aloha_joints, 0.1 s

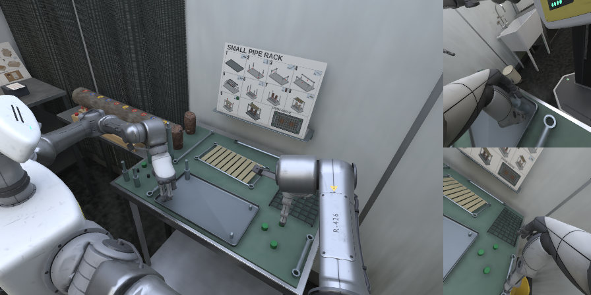R joints 40 107 -26 108 -84 64 -155, 519 -431 205, 0 0 -100, 100 0 0, 104, tips 9 -10 133, 25 112 135, 7 113 135, -11 113 131. L joints 65 43 -52 133 97 -71 -14, 410 -12 55, -2 0 -100, 39 92 -1, 30, tips 15 -28 134, 26 -73 136, 7 -74 135, -11 -43 71. Torso joints 661. Base. Camera 20 -543 745, 65 47 -60, 61 -79 4
[1.130, 0.750, -0.911, 2.326, 1.688, -1.238, -0.249, 0.29, 0.015, -0.028, 0.134, 0.026, -0.073, 0.136, 0.007, -0.074, 0.135, -0.011, -0.043, 0.071, 0.706, 1.862, -0.450, 1.892, -1.467, 1.112, -2.708, 1.00, 0.009, -0.010, 0.133, 0.025, 0.112, 0.135, 0.007, 0.113, 0.135, -0.011, 0.113, 0.131, 0.661, 0.000, 0.000, 0.000]

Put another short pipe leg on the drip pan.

[1.141, 0.753, -0.901, 2.328, 1.703, -1.242, -0.243, 0.29, 0.015, -0.028, 0.134, 0.026, -0.073, 0.136, 0.007, -0.074, 0.135, -0.011, -0.043, 0.071, 0.705, 1.862, -0.450, 1.893, -1.467, 1.111, -2.708, 1.00, 0.009, -0.010, 0.133, 0.025, 0.112, 0.135, 0.007, 0.113, 0.135, -0.011, 0.113, 0.131, 0.661, 0.000, 0.000, 0.000]
